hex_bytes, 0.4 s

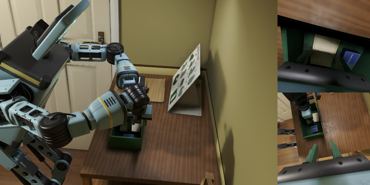R 19 810 1058, 5 89 45, 99 0 -11, 39. L -23 1010 1289, 0 100 0, -9 0 -100, 74. Base. Camera 1041, 1 53 85, 100 -2 0

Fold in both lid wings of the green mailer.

800800800800800800A567FD8047E48008008003D5800800800
